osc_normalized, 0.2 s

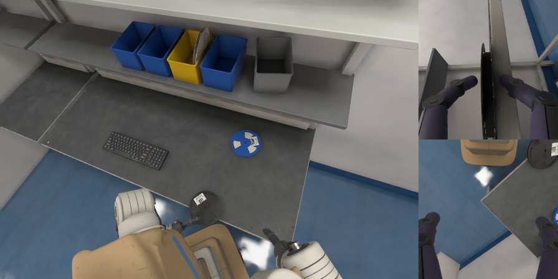R 347 5 492, 0 0 -100, 0 100 0, 126, tips 0 -74 146, 0 74 147. L 137 256 7, 100 -7 0, 0 0 -100, 29, tips 0 23 146, 0 -22 147. Camera 258 85 1105, 8 47 -88, 92 -38 -12

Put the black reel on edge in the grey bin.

[0.000, 0.000, 0.000, 0.000, 0.000, 0.000, -1.00, 0.000, 0.000, 0.000, 0.000, 0.000, 0.000, 0.003, -0.002, 0.000, 0.000, 0.000, 0.000, 0.54, 0.000, 0.000, 0.000, 0.000, 0.000, 0.000]
